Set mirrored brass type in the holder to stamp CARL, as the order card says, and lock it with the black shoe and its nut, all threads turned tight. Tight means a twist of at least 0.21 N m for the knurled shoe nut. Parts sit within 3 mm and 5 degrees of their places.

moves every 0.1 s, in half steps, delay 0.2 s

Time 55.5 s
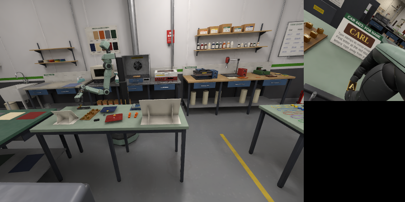C522 R241661654508597478484479403008t519536648i521574650m508554576r487552567e303647744

R477516513521484467500
R487510507513490476500
hold
hold
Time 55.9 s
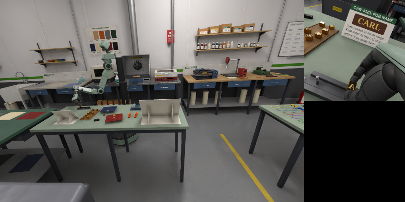C522 R236664659536593496494498400008t520536648i521574650m508554576r487552567e284639736

hold
R500502500
R499508499501502501500
R499512499503504500500
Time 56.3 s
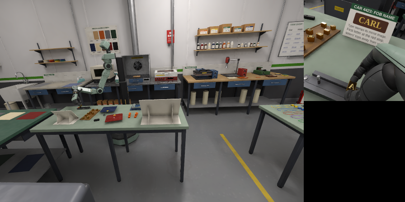C522 R237664660538593497494499400008t520536649i521574650m508554576r487552567e282638735

R501514499
R500516500
R500516500
R499516501
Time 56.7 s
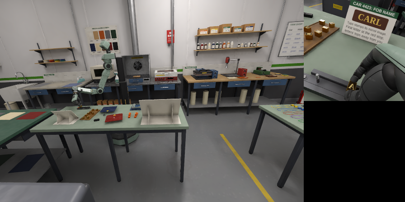C522 R236667659538593498493500400008t520536649i521574650m508554576r487552567e283638735

R497512500
R494508500
R496504501
hold
